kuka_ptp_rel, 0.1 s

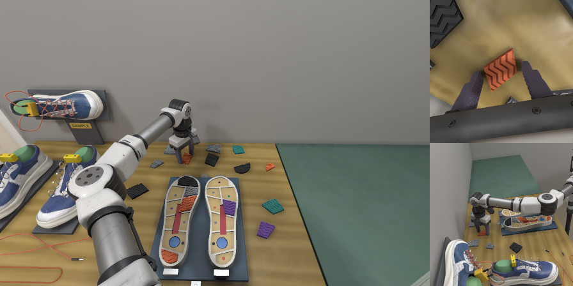R joints -20 88 87 70 93 92 101, 849 -166 818, 0 0 -100, -49 87 0, 59. Torso joints 563. Base. Camera 249 -35 1367, 72 -32 -62, -40 -91 0

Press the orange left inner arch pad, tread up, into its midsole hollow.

GRIP(35.5)
